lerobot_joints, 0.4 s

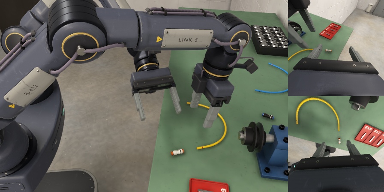R joints -14 52 -8 50 -14 90 1, 595 -159 977, -13 -3 -99, 17 -98 0, 70. L joints -1 47 28 100 51 21 69, 491 -136 968, 16 -87 -47, -98 -18 0, 90. Torso joints 474. Base. Camera 392 -637 1429, 8 78 -62, 99 -10 1
{"right_j1.pos": -14.0, "right_j2.pos": 52.0, "right_j3.pos": -8.0, "right_j4.pos": 49.7, "right_j5.pos": -13.7, "right_j6.pos": 89.7, "right_j7.pos": 1.2, "right_grip.pos": 64, "left_j1.pos": -1.0, "left_j2.pos": 47.1, "left_j3.pos": 27.8, "left_j4.pos": 99.5, "left_j5.pos": 50.9, "left_j6.pos": 20.7, "left_j7.pos": 69.0, "left_grip.pos": 82, "t1.pos": 474.4, "forward.pos": 0.0, "left.pos": 0.0, "turn_left.pos": 0.0}

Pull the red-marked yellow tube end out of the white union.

{"done": true}
